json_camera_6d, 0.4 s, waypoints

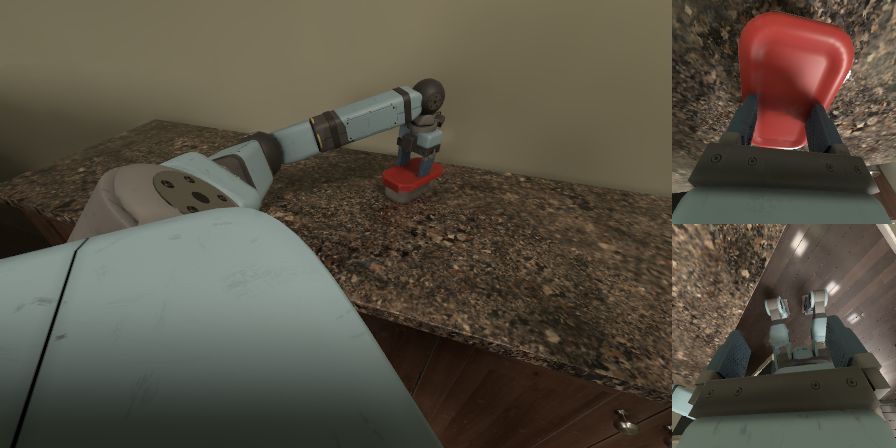R 386 32 200, 0 77 64, 43 57 -70, 94. L 207 -154 759, 0 77 64, 61 50 -61, 60. Camera 443, 0 -77 -63
{"right": {"position": [0.386, 0.032, 0.200], "rotation": [0.903, -0.273, 0.331, 0.429, 0.575, -0.697], "gripper": 0.094}, "left": {"position": [0.207, -0.154, 0.759], "rotation": [0.789, -0.392, 0.473, 0.614, 0.502, -0.609], "gripper": 0.060}}

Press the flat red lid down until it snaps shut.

{"right": {"position": [0.387, 0.032, 0.201], "rotation": [0.903, -0.272, 0.332, 0.429, 0.574, -0.698], "gripper": 0.094}, "left": {"position": [0.207, -0.141, 0.770], "rotation": [0.789, -0.388, 0.476, 0.614, 0.503, -0.609], "gripper": 0.060}}
